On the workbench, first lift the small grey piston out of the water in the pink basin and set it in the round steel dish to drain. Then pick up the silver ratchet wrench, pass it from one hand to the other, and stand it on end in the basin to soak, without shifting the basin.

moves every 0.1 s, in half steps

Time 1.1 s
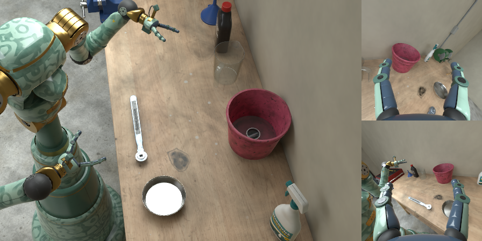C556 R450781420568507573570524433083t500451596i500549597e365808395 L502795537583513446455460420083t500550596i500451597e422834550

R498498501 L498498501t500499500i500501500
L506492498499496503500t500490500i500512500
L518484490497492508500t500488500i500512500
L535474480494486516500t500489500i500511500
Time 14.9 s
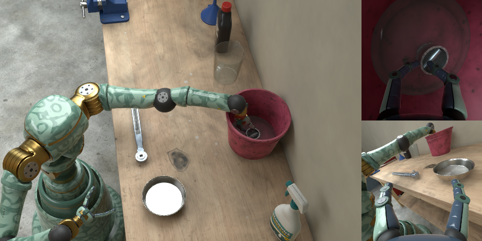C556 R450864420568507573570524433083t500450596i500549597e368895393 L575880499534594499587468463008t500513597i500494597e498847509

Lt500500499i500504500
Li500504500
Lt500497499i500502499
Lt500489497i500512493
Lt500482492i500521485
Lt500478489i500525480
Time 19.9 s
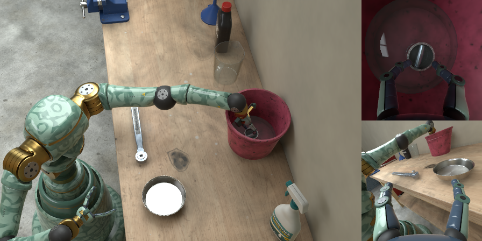C556 R450864420568507573570524433083t500450596i500549597e368895393 L577876497540592496555472422030t500520597i500480597e497845510

L493498503540590496500
L494498502540590496500
L494500501535580496500
L494500501527564497500
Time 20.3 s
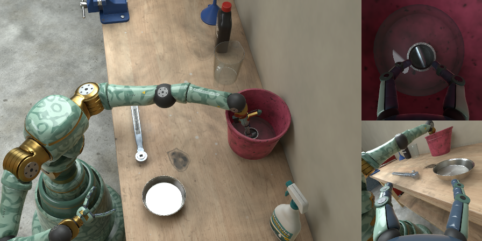C556 R450864420568507573570524433083t500450596i500549597e368895393 L577876497540591496499496400030t500521597i500480597e497844512

L494498502516538497500
hold
hold
hold
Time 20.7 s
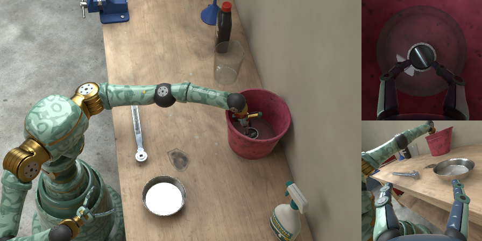C556 R450864420568507573570524433083t500450596i500549597e368895393 L577876497540591496488501401030t500521597i500480597e498844512

L498508501497500499500
L503516501496500495500
L503516501
L496512502
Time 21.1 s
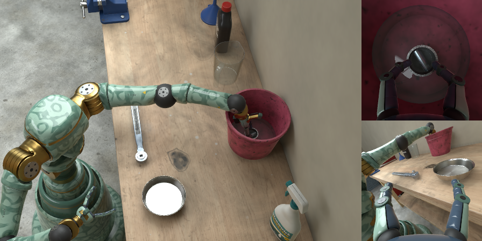C556 R450864420568507573570524433083t500450596i500549597e368895393 L578878497542590494488500401030t500521597i500480597e498845512

L496508500
L494506501501500502500
L489506500500500504500
L487506501501500506500
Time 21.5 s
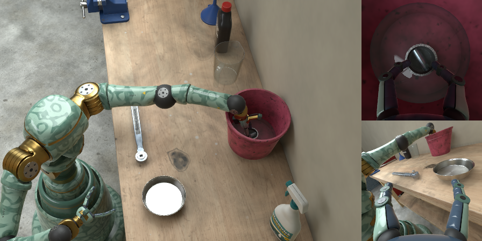C556 R450864420568507573570524433083t500450596i500549597e368895393 L577879497541591494488499401030t500520596i500480596e498846512

L485504505501500508500
L482504503501500513500
L480504504501500513500e500504489
L479504502500500511500
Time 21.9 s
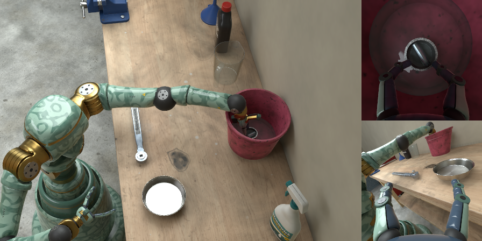C556 R450864420568507573570524433083t500450596i500549597e368895393 L575879497534594495487500401030t500521597i500480596e498846510

L483504505501500508500
L488504503501500506500
L490500502i500499501
L493494499t500506500i500492501
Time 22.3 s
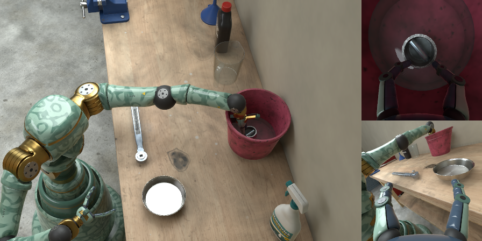C556 R450864420568507573570524433083t500450596i500549597e368895393 L573878498531595496487500401031t500521597i500479597e498845511

L494490502499498498500t500507500i500490501
L496486502t500505500i500494500
L494488502499500498500t500514500i500487500e500498496
L495494498499502498500t500513500i500488500
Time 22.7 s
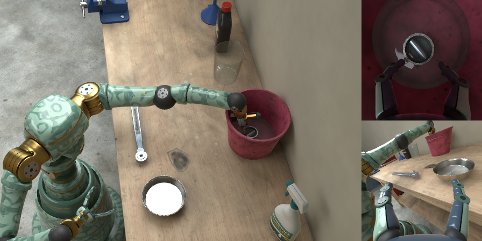C556 R450864420568507573570524433083t500450596i500549597e368895393 L573877497532595496488500401055t500533597i500467598e497844510

L494498502499500498500
Li500496499
L494498502
hold
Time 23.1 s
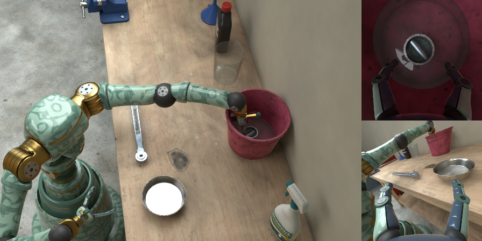C556 R450864420568507573570524433083t500450596i500549597e368895393 L574876497533594496488500401067t500540597i500461597e497844512

hold
hold
hold
hold
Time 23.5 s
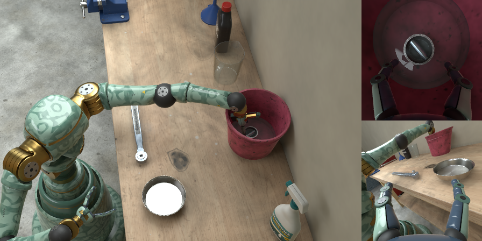C556 R450864420568507573570524433083t500450596i500549597e368895393 L574876497533594496488500401068t500540597i500461597e498844512

hold
hold
hold
L509508505499500492500t500496500i500506501
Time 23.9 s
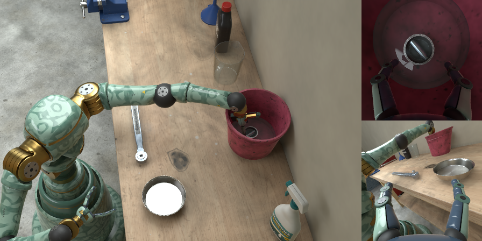C556 R450864420568507573570524433083t500450596i500549597e368895393 L574876498533594496488500401067t500539597i500461597e498844512

L519516509498500486500t500490501i500514501
L513518505500500489500t500496500i500506500
L501514502t500489500i500516499
L496508500t500504499i500494499e501512482
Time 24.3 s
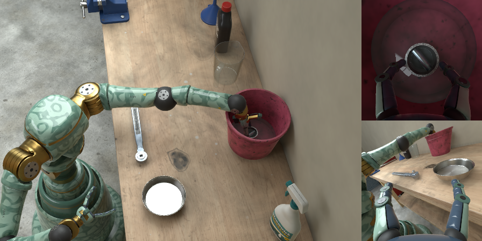C556 R450864420568507573570524433083t500450596i500549597e368895393 L577880498539592495488500401047t500531597i500473597e498847510

L494504502i500492499e499512478
Lt500506499i500489499
Li500495500
Li500499500
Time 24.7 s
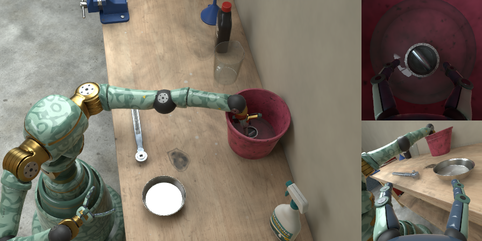C556 R450864420568507573570524433083t500450596i500549597e368895393 L577880498539592495488500401063t500537596i500463597e498848508

hold
hold
L494502501501500502500t500499500
Lt500494500i500505500
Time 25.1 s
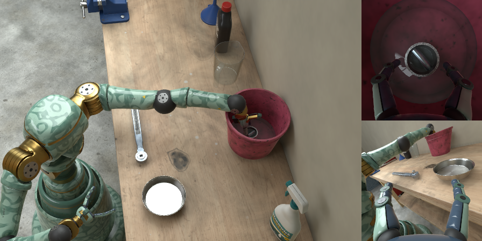C556 R450864420568507573570524433083t500450596i500549597e368895393 L577880498539592495488500401062t500537596i500464597e498848508

L494502501
Lt500496500i500505500
Li500505500
L494502502i500504500
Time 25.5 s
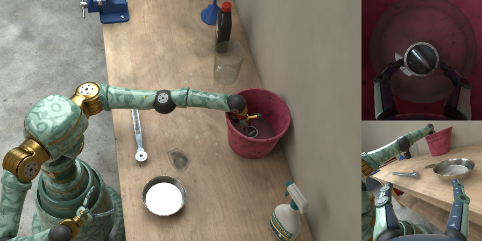C556 R450864420568507573570524433083t500450596i500549597e368895393 L577880498539592495488500401051t500532596i500470597e498848508

Lt500498500i500503500
Lt500497500
Lt500501500
Lt500496500i500510499
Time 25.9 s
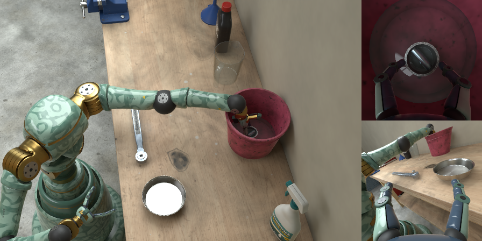C556 R450864420568507573570524433083t500450596i500549597e368895393 L577880498539592495488500401048t500531596i500471597e498848507

Lt500490499i500517497
Lt500486499i500520496
Lt500489499i500514497
Lt500490499i500512498
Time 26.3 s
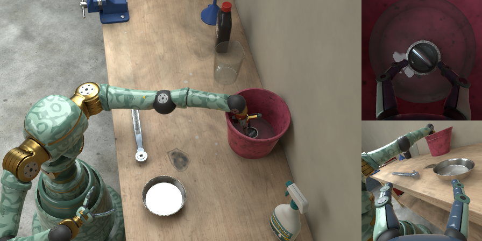C556 R450864420568507573570524433083t500450596i500549597e368895393 L577880498539592495488500401043t500529596i500475596e498848507

L496500502t500493499i500509499e500496515
L494498502t500495500i500507500e501492523
L491492504501500502500t500496500i500506500
L488488503502500504500t500497500i500505500
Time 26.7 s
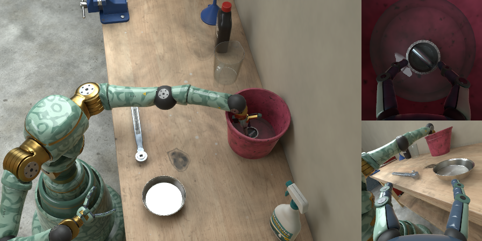C556 R450864420568507573570524433083t500450596i500549597e368895393 L576879498538592496488500401041t500528596i500476597e498846511

L486486502502500504500t500498500i500503500
L486488502500500504500t500499500i500498500
L486488504500500504500t500501500i500494500
L488492503
